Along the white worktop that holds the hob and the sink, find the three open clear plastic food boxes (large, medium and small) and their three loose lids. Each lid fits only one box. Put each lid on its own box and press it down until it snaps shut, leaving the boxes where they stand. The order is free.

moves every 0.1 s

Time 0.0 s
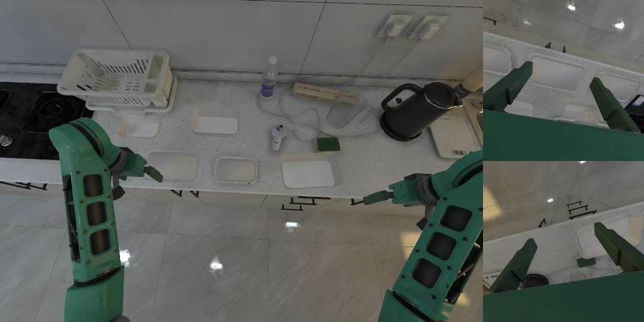C569 R603645273500600500400500505104e559606192 L419650293500600500400500505104e433608202

R500500500500500500460 L500500500500500500460
R490503505500495500460 L506503503500505500460
R474508512500487500460 L515508508500513500460
R462512518500482500500 L523511512500518500500
R459513520500480500460 L525512513500520500460
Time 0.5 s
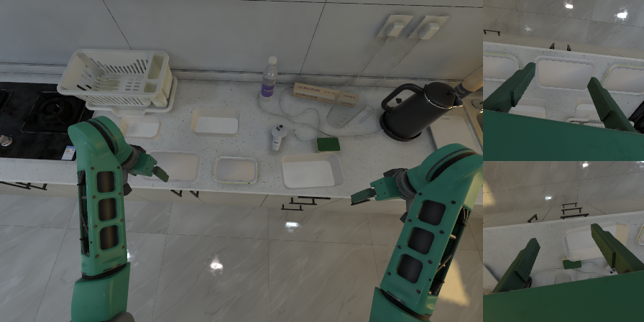C569 R594648277500600500400500491092e558607192 L424653295500600500402500520094e434608203

R459514520500480500460 L525512513500520500460
R458514520500480501460 L524514512500520500460
R459515519500480501467 L524514512501520499465
R460515519501480500500 L524515512501521499500
R459516519501480500500 L524514512501521500500
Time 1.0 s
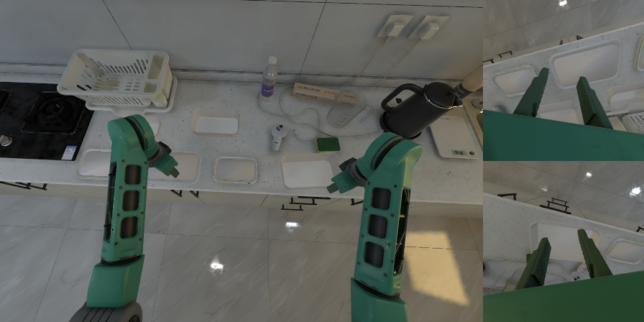C569 R573655287500600500410500457048e556609195 L436660302500600500415500553049e436610208

R460516520500480500500 L523515512500520500500
R460516520500479501500 L524516512500520500500
R460517520500479501500 L523516512500520500500
R460518518501480501500 L522517511500520500500
R461519518501480500500 L522518511500520499500
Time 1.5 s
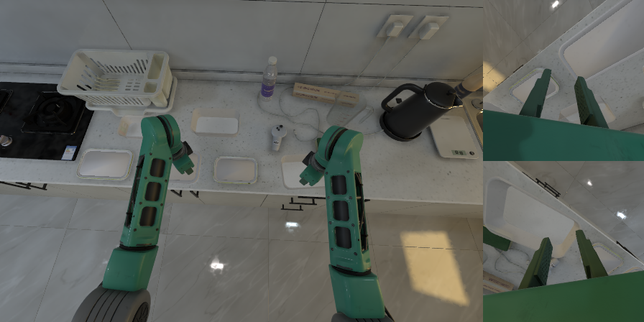C569 R551665297500600500433500425042e553611203 L449669308499600499442500581041e438610214

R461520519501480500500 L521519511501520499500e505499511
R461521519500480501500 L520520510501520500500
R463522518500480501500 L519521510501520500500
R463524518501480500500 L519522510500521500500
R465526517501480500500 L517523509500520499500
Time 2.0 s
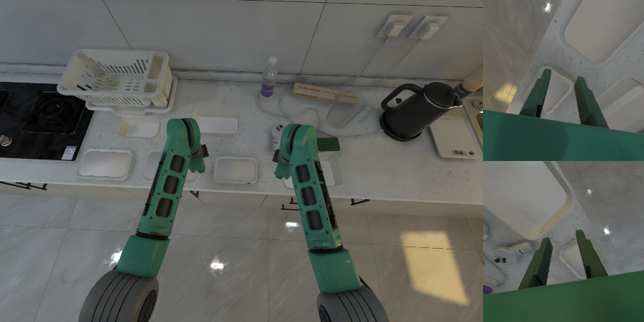C569 R534675306500600500460500408042e548612213 L458678313499600500471500596041e441610220

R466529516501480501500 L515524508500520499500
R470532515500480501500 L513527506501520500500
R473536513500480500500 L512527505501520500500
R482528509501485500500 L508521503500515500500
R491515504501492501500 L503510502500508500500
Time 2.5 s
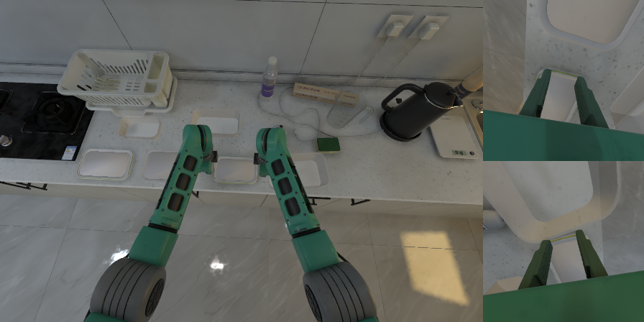C569 R519691313501600500494500400042e543612222 L464691316500600499505501600041e444611225

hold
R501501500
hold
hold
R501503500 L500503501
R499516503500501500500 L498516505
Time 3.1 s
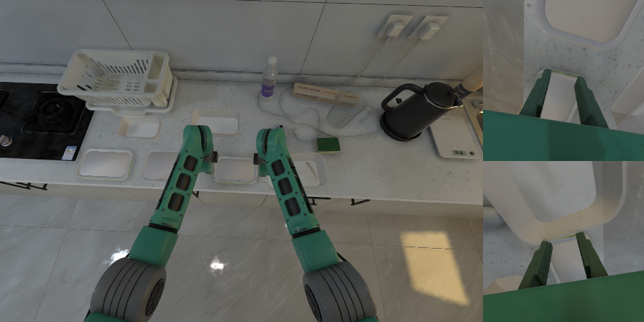C569 R519691313500600500495500400041e543612223 L464692316500600500506500600041e444612225

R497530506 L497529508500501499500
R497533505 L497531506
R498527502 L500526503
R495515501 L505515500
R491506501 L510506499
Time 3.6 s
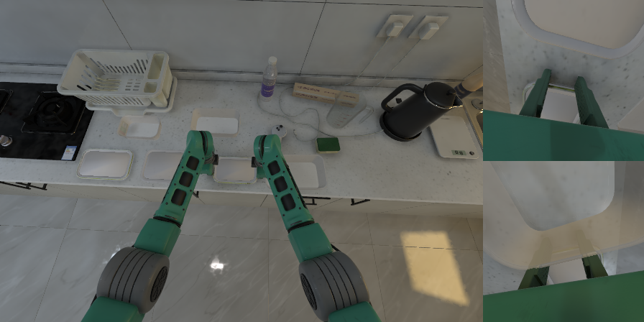C569 R518704315500600500494500400041e541613228 L464704318500600500506500600041e445613230

R491501501 L508501500
hold
L507501498
hold
hold
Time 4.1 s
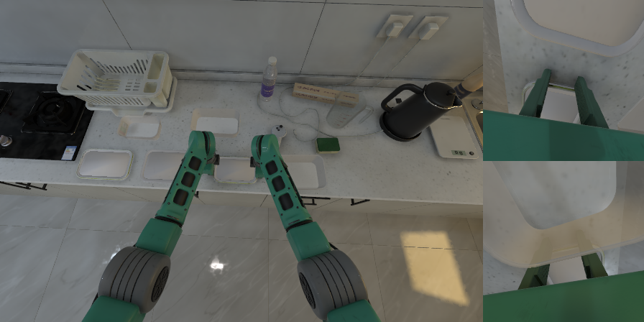C569 R517704315502600500494500400041e540612228 L464704318499600500506500600042e445613230

R492482500500500502500 L507482498
R492463500e500500496 L507463498e499492492
R492448502 L508449500
R493448501 L508449500
R493448500 L508450498
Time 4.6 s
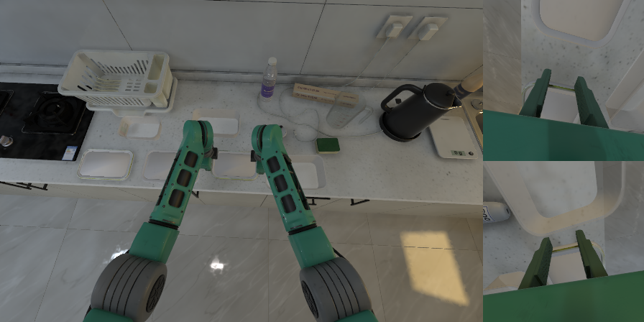C569 R517687315502600500494500400041e541612224 L464686318498600501506499600042e444610227

R493452500 L508453499
R492467501 L508468499
R492485500
R492496499
hold
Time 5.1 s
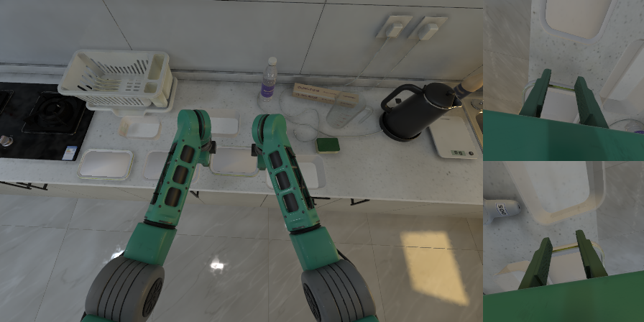C569 R517676315502600500494500400041e542610224 L464676318498600500506500600042e444608226

L508498499
B501502500
B503508500
B507516500
B511525500
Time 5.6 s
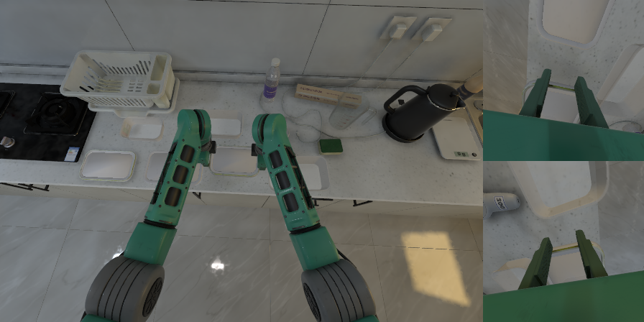C569 R517676315502600500494500400041e543610223 L464676318498600500506500600042e445608225

B514533500
B517540500
B520546501
B523552501
B525556500
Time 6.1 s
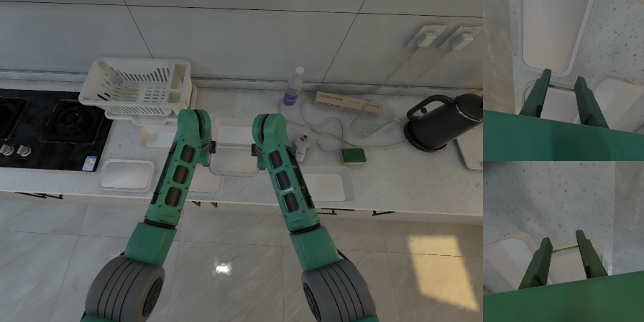C569 R517676315502600500494500400041e545610222 L464676318498600500506500600042e447608225

B526558500
B527562500
B527563500
B527563500
B527562501
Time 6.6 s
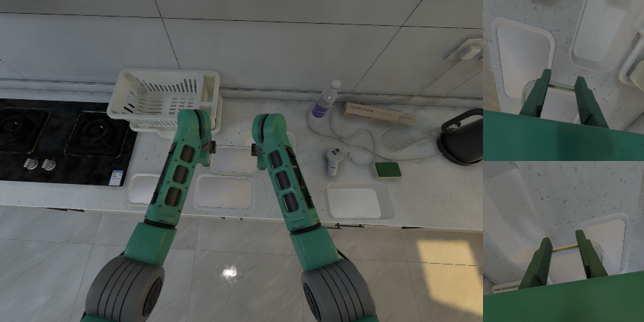C569 R517676315502600500494500400041e545610222 L464676318498600500506500600042e448608224

B526560501
B524556500
B522550500
B520545500
B517538500
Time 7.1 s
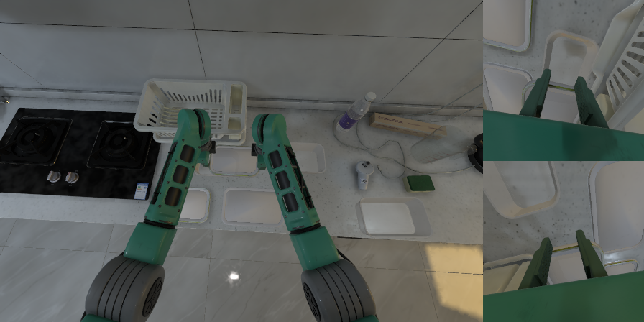C569 R517676315502600500494500400041e544610223 L464676318498600500506500600042e446608225

B513531500
B510523500
B507515500
B503507500
hold
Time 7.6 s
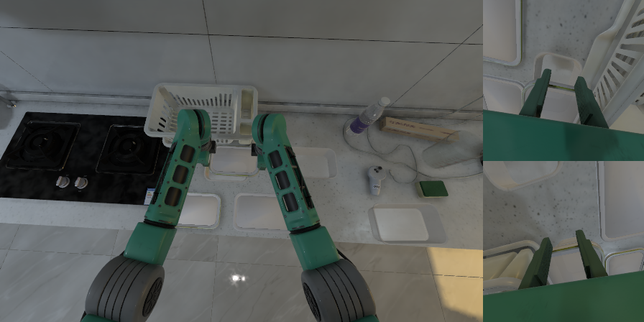C569 R517676315502600500494500400041e542610224 L464676318498600500506500600042e444608226

hold
hold
hold
hold
R476509500 L491510497500500498500
R461519499 L477520497
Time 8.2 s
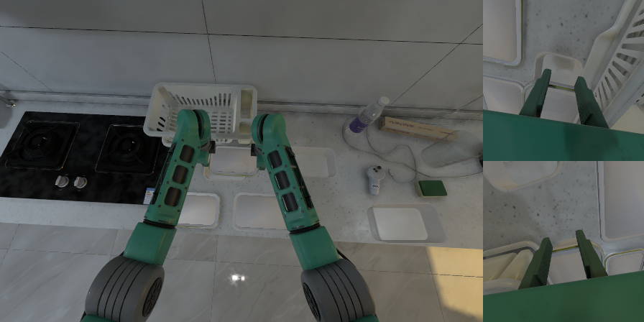C569 R516678315502600500494500400041e541610224 L463677319498600501506500600042e443608226

R464517498 L479518496
R480505500 L496507498500500497500
hold
hold
hold
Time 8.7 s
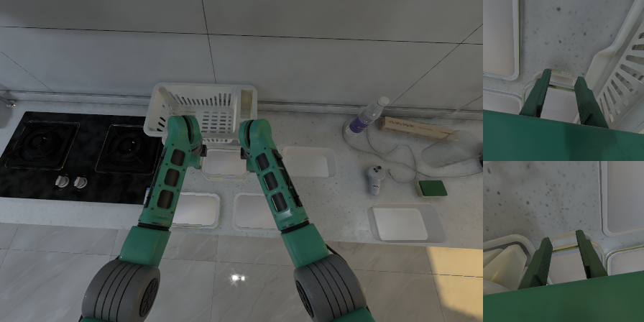C569 R508683314502600500494500400041e538610226 L455682318498600500506500600042e442610225

hold
R492511499 L508514497
R491524498 L507527496
R491526497 L507529495
R492517500 L507520499
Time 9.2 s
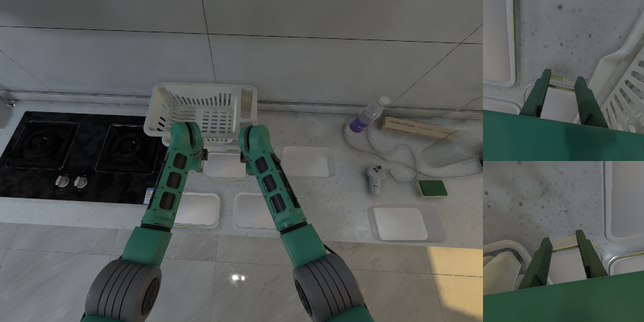C569 R508690314502600499494500400042e538612226 L455690317498600500506500600042e441612225

R492512502 L508515500
R492512501 L508514499
R492508501 L508510498
R493506499 L508508497
R492498498 L508500496
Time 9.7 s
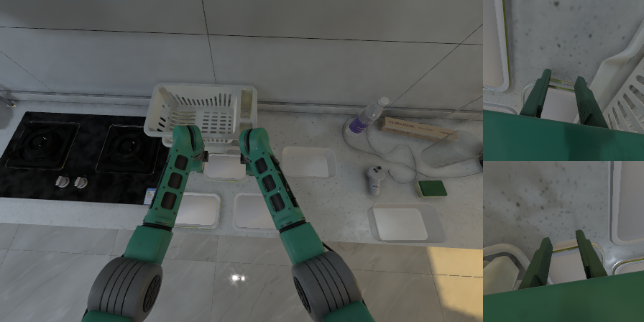C569 R508694314502600500494500400041e538612227 L455694318498600501506499600041e442613225

R493490498 L508492495
R493489498 L508491496
hold
R492495502 L508497500
hold
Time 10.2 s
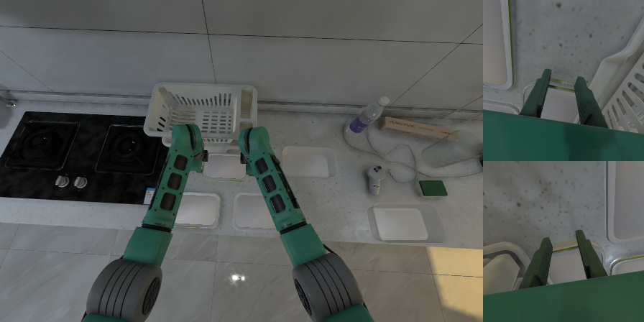C569 R508692314502600500494500400041e538612226 L455691317498600501506499600041e441613225

hold
R492501501 L508502499
R493504501 L507506499
R500503501 L500505499
R506495501 L493497500
R508477500 L491477500
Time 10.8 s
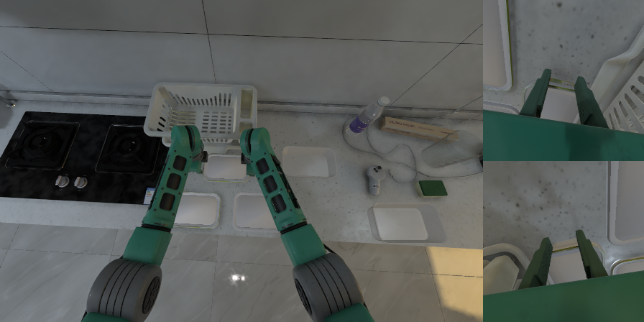C569 R509692314501600500494500400042e538613226 L454693317499600500506500600041e441613225

R503460497 L493459498
R492457489 L488456489
R482466478 L478466477
R475483466 L468483466
R471494461 L465495462
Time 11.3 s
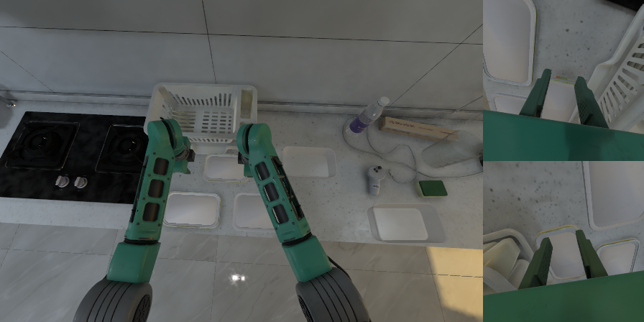C569 R506677308500600500494500400042e539613218 L447677311500600501506499600041e438612215

R470500460 L462501460
R470501460 L461502459
R471502461 L462502460
R470505460 L463504461
R471514462e500504481 L465513463
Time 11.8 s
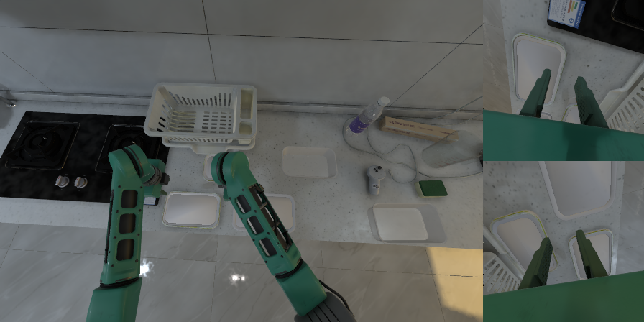C569 R489677286500600500494500400042e539618206 L426677290500600501506499600041e435614195

R474523466 L468524466
R479536473 L475537472e503501481
R484541480 L482542479e502502488
R491529489 L491528489e501502495
L497511496e501502498
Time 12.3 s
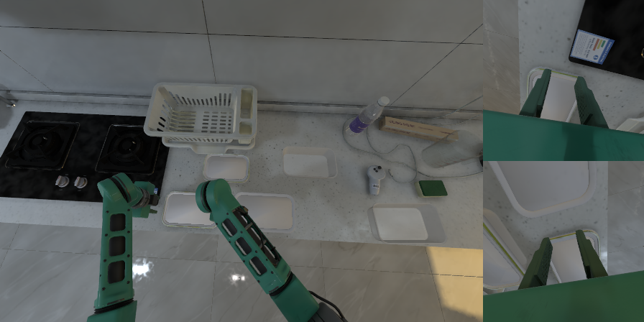C569 R480691274500600500494500400042e538622200 L415692277500600500506500600041e436615186

Re500498500
R500500501 L500500501
hold
hold
hold
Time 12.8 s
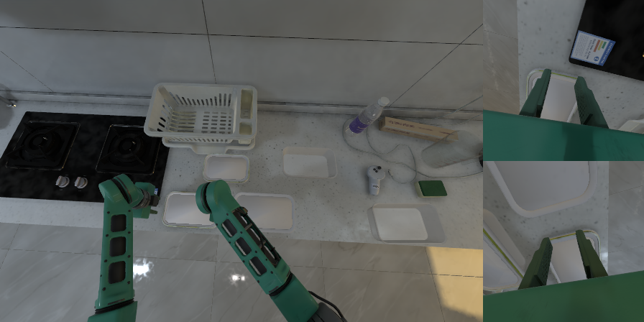C569 R479693274500600500494500400042e538622200 L415693277500600500506500600041e436615186

R500514499 L500514499
R501528498 L500528499
R501533497 L500532498
R499525500 L500525500
R494515501 L505515500
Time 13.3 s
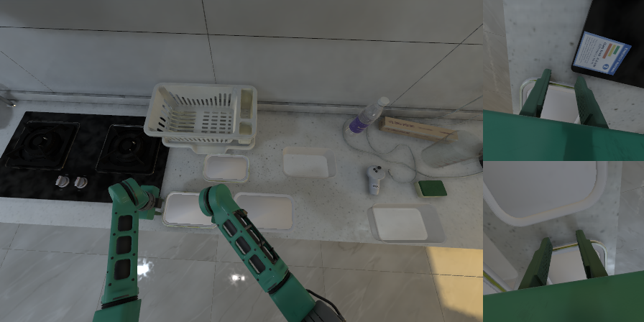C569 R479703273500600500494500400042e538623201 L415703277500600500506500600041e436617187

R490506501 L510506500
R492500500 L508501499
R492500500
hold
hold
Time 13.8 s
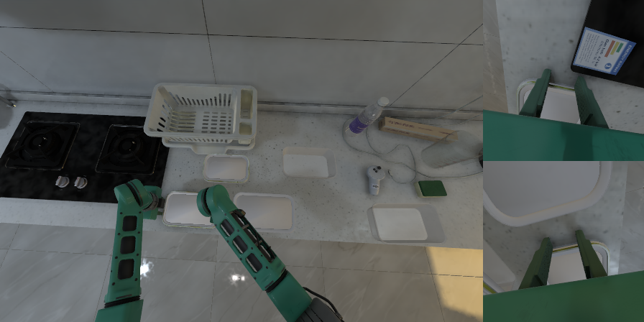C569 R478705273502600500494500400041e537623202 L416705277498600501506499600042e436618187

R492481500 L508482497
R492462500 L507463497
R491448502 L507451499
R492446502 L507452499
R492446501 L508452499
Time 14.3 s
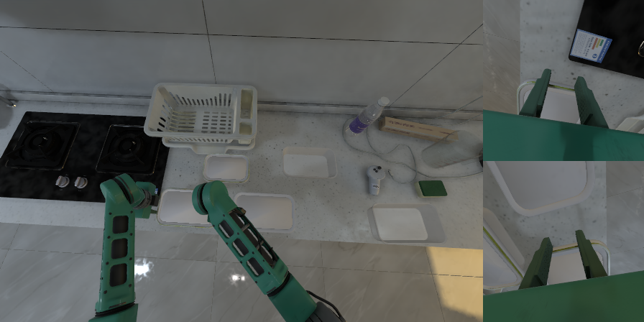C569 R478692273502600500494500400041e538621201 L416691277497600501506499600042e436614184

R492449501 L508455498
R492465501 L508470498
L508488498
hold
hold
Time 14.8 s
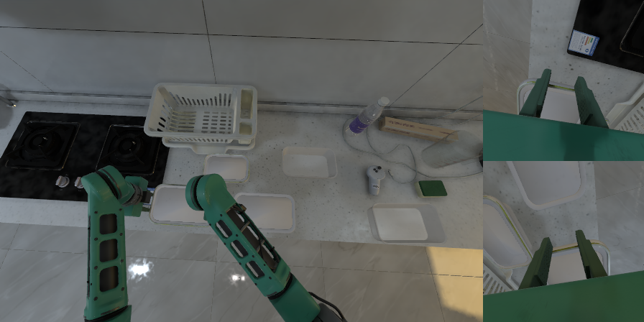C569 R478677273502600500494500400041e538619201 L416676277497600501506499600042e436611184

B500499500
B500494500
B501484500
B503473499
B504463499
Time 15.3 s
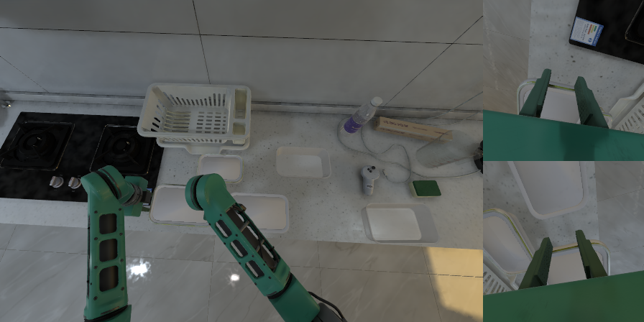C569 R478677273502600500494500400041e535618201 L416675277497600501506499600042e434611184

B505454499
B506446499
B506440499
B506438499
B507436499
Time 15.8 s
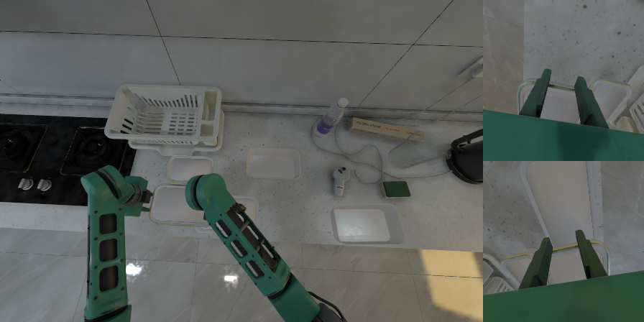C569 R478677273502600500494500400041e534618201 L416676277497600501506499600042e433611184

R493495500 B507436499
B506437499
B506442499
B505448499
B505455500
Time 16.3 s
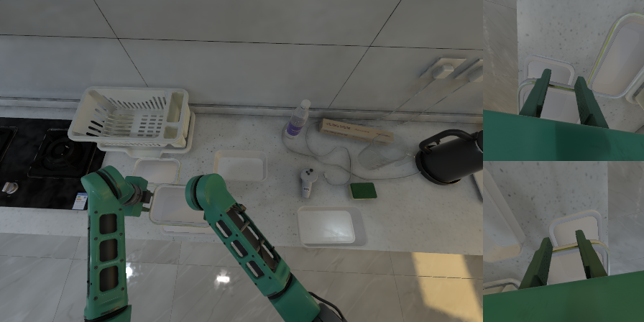C569 R478677273502600500494500400041e535619201 L416676277497600501506499600042e434611184

B504464500
B503474499
B501484499
hold
hold
